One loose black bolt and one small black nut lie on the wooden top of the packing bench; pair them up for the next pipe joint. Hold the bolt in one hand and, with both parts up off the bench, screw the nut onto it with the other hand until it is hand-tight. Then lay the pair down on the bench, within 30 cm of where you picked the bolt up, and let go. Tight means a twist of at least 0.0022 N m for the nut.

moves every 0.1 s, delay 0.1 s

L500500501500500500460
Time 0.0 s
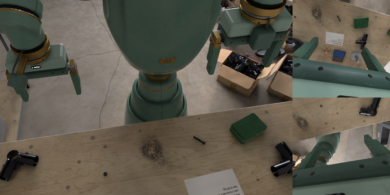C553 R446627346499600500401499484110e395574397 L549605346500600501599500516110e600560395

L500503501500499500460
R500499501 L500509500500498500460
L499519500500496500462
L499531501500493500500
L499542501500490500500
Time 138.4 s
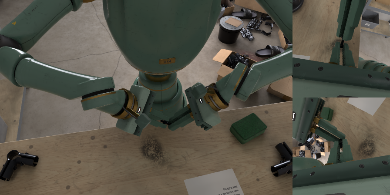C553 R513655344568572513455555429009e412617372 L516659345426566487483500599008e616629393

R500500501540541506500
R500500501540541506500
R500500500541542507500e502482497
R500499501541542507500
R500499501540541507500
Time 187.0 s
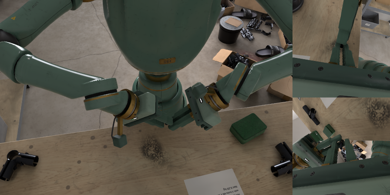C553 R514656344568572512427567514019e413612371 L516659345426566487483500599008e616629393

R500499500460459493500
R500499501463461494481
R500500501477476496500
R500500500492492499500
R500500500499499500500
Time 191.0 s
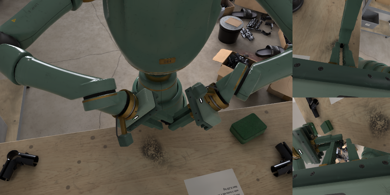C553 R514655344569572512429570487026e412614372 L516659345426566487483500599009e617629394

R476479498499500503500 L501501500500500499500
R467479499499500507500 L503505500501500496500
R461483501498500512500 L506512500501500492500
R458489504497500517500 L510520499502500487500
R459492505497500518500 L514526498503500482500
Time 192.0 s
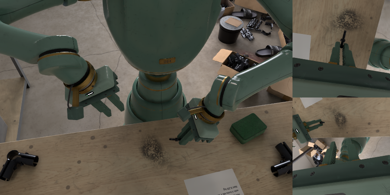C553 R481642345539592507410539484026e400599381 L527679344463593494484500599009e608620386

R499499501500500501500 L513520499502499484500
L508513500501499489500
L504506500501500494500
hold
L500500501
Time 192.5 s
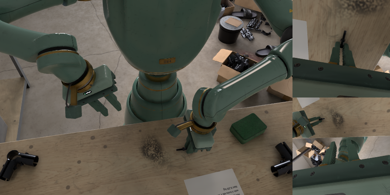C553 R480641345537593506409537483026e400599382 L533689343488599498484500599009e599617382

hold
hold
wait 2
L500501500
hold
L500502501
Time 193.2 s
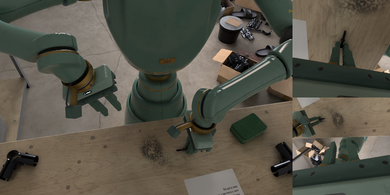C553 R480641345537593506409537483026e400599382 L533690343488599498484500599009e599617382

L500502501
hold
L500501500
L500502500
L500502500
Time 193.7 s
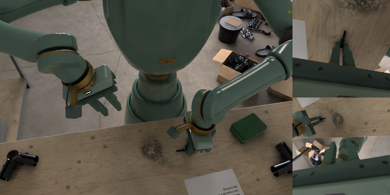C553 R480641345537593506409537483026e400599382 L533691343488599498484500599009e599618382

L500499500
hold
hold
L500500501
hold
hold
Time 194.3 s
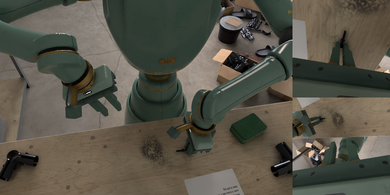C553 R480641345537593506409537483026e400599382 L533691343488599498484500599009e599618382

L500500500500500500525
hold
hold
L500500501
L500498501
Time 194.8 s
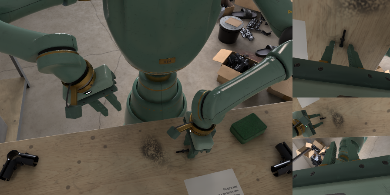C553 R480641345537593506409537483026e400599382 L533691343488599498484500599034e599618382

L500493501
L501484501
L502473503
L506465507500500499500
L512462515501500497500
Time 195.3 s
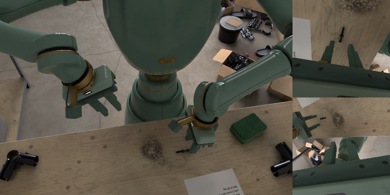C553 R480641345537593506409537483026e400599382 L533684344488599498484500599034e600614382

L518461521501500496500
L522462526501500495500
L523466527501500494500
L521470525502500494500
L517475520502500496500
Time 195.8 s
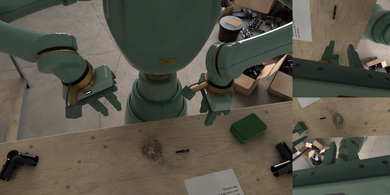C553 R480641345537593506409537483026e400599382 L544662356496600498484501599034e611599386

L512483514501500497500
L507491508501500498500
L503496504
hold
hold
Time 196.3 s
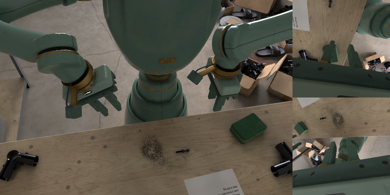C553 R480641345537593506409537483026e400599382 L548656361500600500484500599034e615592389

L500500500
hold
hold
hold
hold
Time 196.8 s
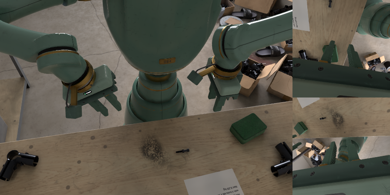C553 R480641345537593506409537483026e400599382 L548656361500600500484500599034e615592389

hold
hold
hold
hold
hold
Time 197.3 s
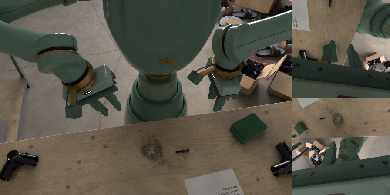C553 R480641345537593506409537483026e400599382 L548656361500600500484500599034e615592389

done
